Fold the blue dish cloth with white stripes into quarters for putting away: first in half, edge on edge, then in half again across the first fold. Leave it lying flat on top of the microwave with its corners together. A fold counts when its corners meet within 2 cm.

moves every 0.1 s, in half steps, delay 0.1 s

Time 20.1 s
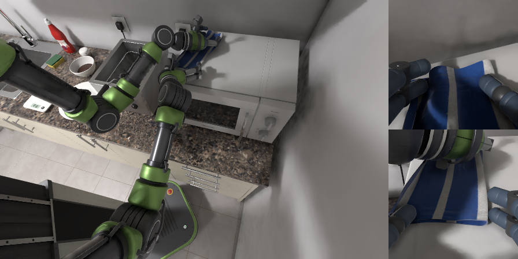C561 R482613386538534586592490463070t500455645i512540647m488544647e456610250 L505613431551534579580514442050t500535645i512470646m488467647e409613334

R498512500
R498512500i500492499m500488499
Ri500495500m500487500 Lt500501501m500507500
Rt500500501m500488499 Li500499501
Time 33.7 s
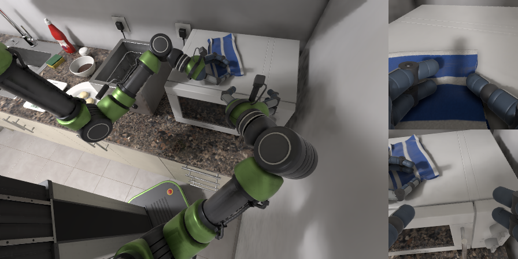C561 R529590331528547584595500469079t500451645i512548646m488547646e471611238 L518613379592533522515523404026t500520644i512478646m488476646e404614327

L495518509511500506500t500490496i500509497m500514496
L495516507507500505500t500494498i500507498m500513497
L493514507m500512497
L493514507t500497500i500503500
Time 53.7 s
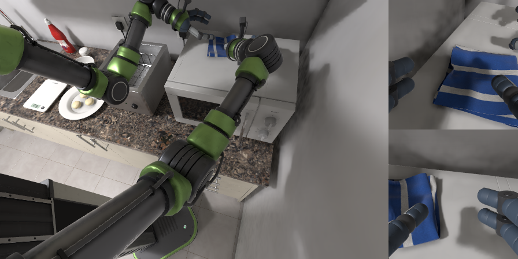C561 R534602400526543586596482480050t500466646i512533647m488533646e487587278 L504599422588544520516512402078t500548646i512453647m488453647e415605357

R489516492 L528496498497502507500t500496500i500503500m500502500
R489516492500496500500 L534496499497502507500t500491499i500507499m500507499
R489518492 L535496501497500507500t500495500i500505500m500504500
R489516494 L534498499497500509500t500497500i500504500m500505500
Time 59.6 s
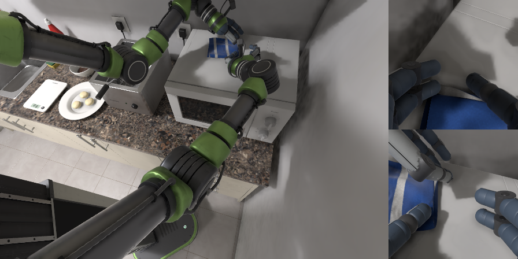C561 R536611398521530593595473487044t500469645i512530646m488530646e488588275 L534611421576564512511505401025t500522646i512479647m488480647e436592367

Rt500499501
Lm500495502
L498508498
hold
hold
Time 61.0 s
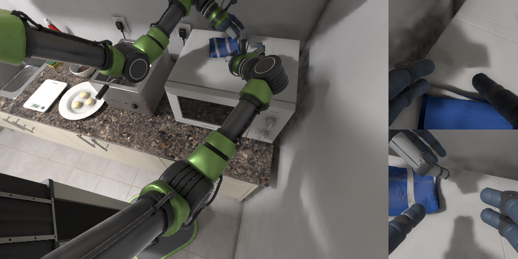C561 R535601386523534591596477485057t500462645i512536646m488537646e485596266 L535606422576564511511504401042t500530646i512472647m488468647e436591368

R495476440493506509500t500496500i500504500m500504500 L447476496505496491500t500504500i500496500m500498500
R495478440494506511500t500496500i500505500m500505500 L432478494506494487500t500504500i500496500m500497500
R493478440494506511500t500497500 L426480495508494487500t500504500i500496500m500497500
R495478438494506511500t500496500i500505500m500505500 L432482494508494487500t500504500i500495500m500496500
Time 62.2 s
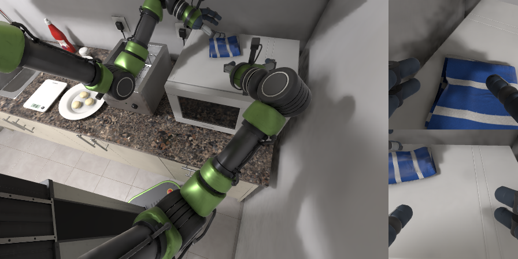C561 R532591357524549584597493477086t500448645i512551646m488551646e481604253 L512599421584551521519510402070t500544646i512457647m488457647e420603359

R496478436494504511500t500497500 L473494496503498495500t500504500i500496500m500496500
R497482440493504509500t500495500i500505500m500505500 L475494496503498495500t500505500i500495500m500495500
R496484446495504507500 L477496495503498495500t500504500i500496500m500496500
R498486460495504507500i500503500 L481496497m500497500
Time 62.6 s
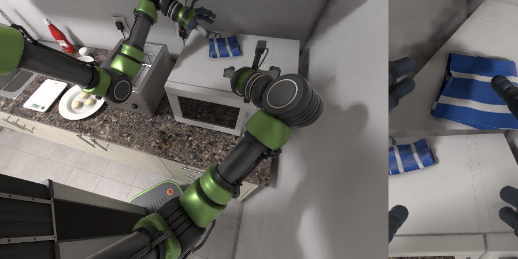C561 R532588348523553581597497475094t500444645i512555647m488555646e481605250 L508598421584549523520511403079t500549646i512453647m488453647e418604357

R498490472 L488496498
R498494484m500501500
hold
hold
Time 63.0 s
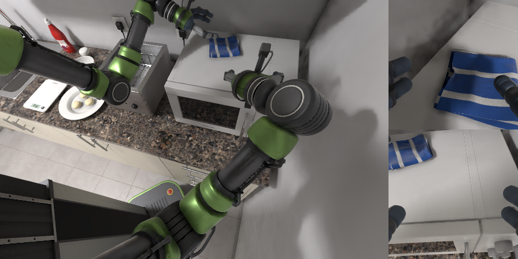C561 R531586343523556580596500473099t500441645i512558647m488557646e481605249 L506598421585547524521512403084t500551646i512450647m488450647e416605356

hold
L496498484498496500500t500501500i500498500m500499500
L492494473498492500500t500504500i500496500m500496500
L484490452494484501500
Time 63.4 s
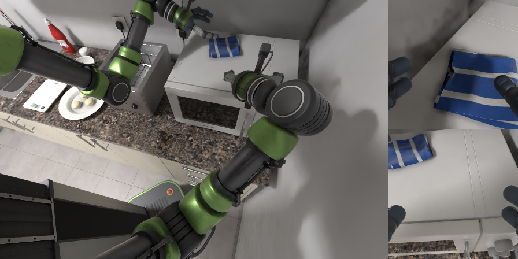C561 R531586343523556580596500473099t500441645i512558647m488558646e481605249 L506598420584548525523511403087t500552646i512449647m488449647e416606355

L480486434492478501500t500504500i500496500m500496500
L478482420490472503500t500503500i500497500m500497500
L477480417490470503500t500505500i500495500m500495500
L477476417490470503500
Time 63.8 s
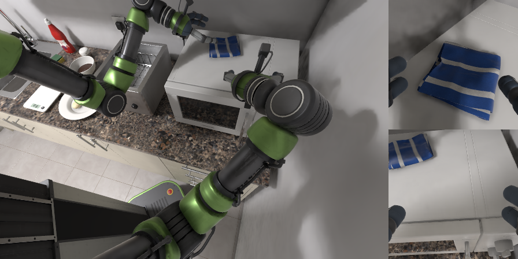C561 R531586343523556580596500473099t500441645i512558647m488558646e481605249 L503596411580550533534508406094t500556646i512445647m488445647e413609347

L475474419490472503500t500504500i500495500m500495500
L475470419490472503500t500503500
L475468419490472503500t500504500i500496500m500496500
L478466424492474503500
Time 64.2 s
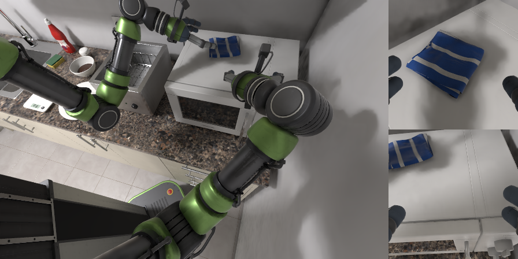C561 R531586342523556580596500473099t500441645i512558647m488558646e481605249 L498591396571554544551503414106t500562646i512439647m488439647e407613333

L479468432492476501500
L484474450494482501500
L489482465496488501500
L493488481498494500500
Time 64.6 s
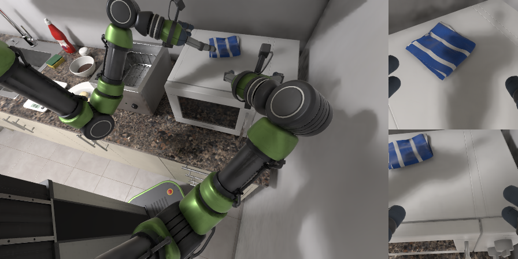C561 R531586342523556580596500473099t500441645i512558647m488558646e481605249 L495587387565557551561501421109t500564646i512438647m488438647e404614328

hold
hold
hold
hold
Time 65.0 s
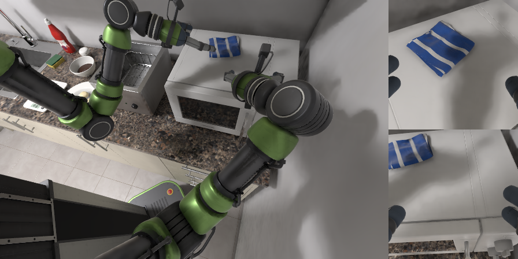C561 R531586342523556580596500473099t500441645i512558647m488558646e481605249 L495586387564557551562500421109t500564646i512438647m488438647e404614328

hold
hold
hold
hold
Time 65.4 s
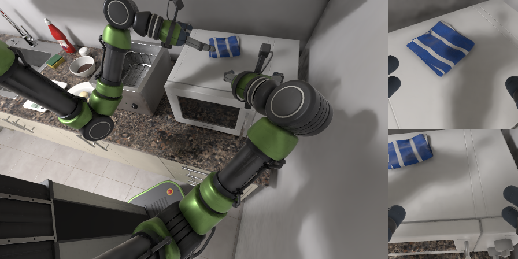C561 R531586342523556580596500473099t500441645i512558647m488558646e481605249 L495586386564557551562500421109t500564646i512438647m488438647e404614328

hold
hold
hold
hold
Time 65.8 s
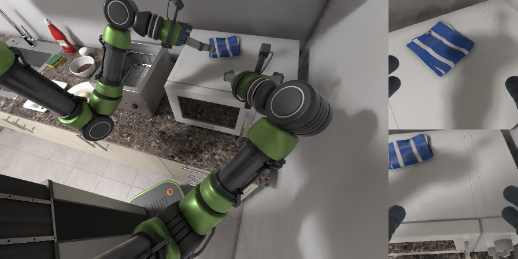C561 R531586342523556580596500473099t500441645i512558647m488558646e481605249 L495586387564557551562500421109t500564646i512438647m488438647e404614328

done
